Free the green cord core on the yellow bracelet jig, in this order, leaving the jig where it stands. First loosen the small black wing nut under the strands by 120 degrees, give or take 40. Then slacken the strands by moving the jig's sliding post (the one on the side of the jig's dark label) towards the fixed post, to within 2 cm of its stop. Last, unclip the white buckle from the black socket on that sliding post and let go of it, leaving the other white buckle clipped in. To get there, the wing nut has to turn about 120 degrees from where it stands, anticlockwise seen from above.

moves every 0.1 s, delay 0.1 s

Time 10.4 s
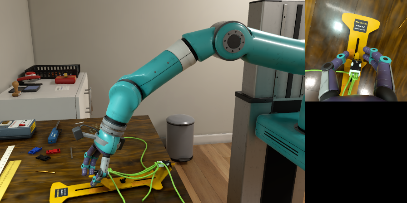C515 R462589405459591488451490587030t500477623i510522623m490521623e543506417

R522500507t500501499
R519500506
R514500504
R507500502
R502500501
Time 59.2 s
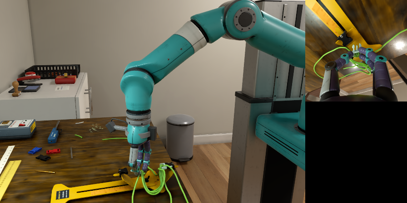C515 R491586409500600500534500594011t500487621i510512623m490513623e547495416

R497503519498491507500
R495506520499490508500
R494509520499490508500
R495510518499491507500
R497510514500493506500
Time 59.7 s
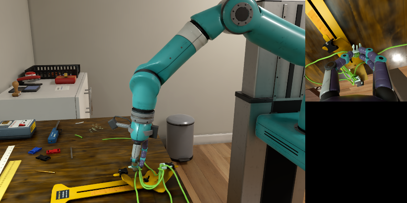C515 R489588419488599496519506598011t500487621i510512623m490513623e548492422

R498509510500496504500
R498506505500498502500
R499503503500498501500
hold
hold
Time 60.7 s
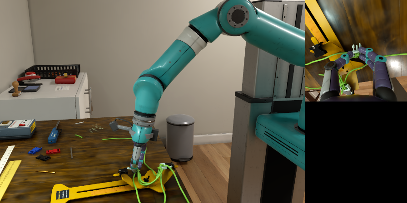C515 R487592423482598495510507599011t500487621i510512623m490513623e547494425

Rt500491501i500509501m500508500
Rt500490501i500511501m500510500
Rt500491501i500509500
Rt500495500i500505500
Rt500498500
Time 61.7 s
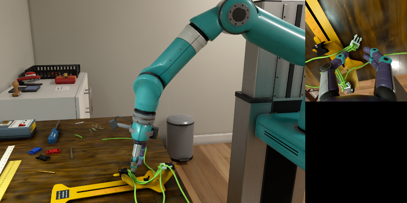C515 R487591423482598495510507599032t500476622i510523623m490523623e548493425

R503465499500501503500
R506457500501500506500
R511452500502500509500
R514453500502501511500
R514460500502501511500
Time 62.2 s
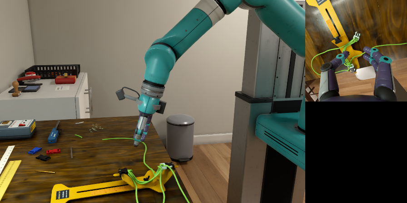C515 R490569423471596497510507599032t500476622i510523623m490523623e558478425

R512470500502501510500
R508481500502500507500
R504490500501500504500
R502496500500500502500
hold
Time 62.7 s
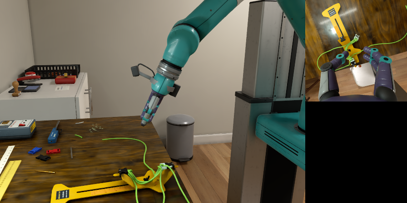C515 R495557423458591499510505599032t500476622i510523623m490523623e571466424

hold
hold
hold
hold
hold
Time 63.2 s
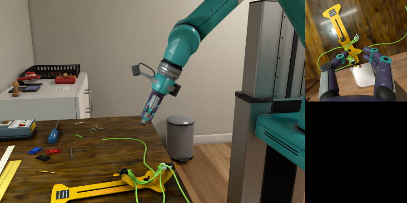C515 R495557423458591499510506599032t500476622i510523623m490523623e571466424

hold
hold
hold
hold
hold
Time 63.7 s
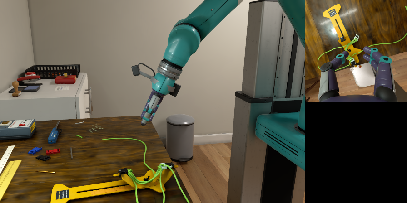C515 R495557423458591499510506599032t500476622i510523623m490523623e571466424

done
